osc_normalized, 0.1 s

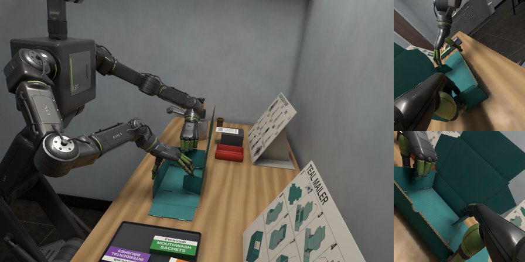R 471 -85 866, 17 5 -98, 94 30 18, 96, tips 15 -19 120, 21 111 121, 5 113 121, -12 115 118, -28 104 102. L 481 129 855, 1 -11 -99, -3 99 -11, 5, tips 16 -32 123, 16 -58 124, 6 -45 66, -10 -42 59, -22 -41 53. Base. Camera 634 -1111 1394, -8 94 -32, 99 12 8

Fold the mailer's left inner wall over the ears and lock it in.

[0.000, 0.000, 0.000, 0.000, 0.000, 0.000, -1.00, 0.000, 0.000, 0.000, 0.000, 0.000, 0.000, 0.000, 0.000, 0.000, 0.000, 0.000, 0.000, 0.000, 0.000, 0.000, 0.000, 0.000, 0.000, 0.000, 0.000, 0.000, 1.00, 0.001, -0.011, -0.008, 0.001, 0.006, 0.000, 0.000, 0.000, 0.000, 0.000, 0.000, 0.000, 0.000, 0.000, 0.000, 0.000, 0.000, 0.000]
